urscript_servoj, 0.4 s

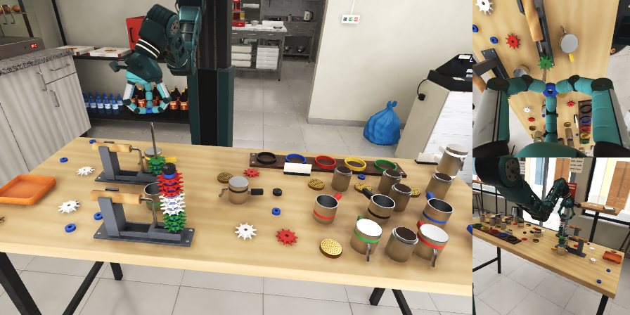R joints -16 52 79 -28 -100 -147, 631 104 228, -1 0 -100, -87 49 0, 18, tips 0 -19 136, 15 8 136, -15 8 136. Torso joints 711. Base. Camera 1271 542 521, -83 -23 -51, -28 96 3
servoj([-0.2768, 0.9072, 1.3856, -0.4847, -1.7450, -2.5703])
rq_move(223)
set_thumb([0.000, -0.019, 0.136])
set_index([0.015, 0.008, 0.136])
set_middle([-0.015, 0.008, 0.136])
set_torso([0.711])
set_base([0.000, 0.000, 0.0000])

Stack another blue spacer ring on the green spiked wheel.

servoj([-0.2887, 0.9611, 1.2844, -0.4883, -1.7007, -2.5348])
rq_move(249)
set_thumb([0.000, -0.015, 0.134])
set_index([0.010, 0.005, 0.133])
set_middle([-0.008, 0.005, 0.132])
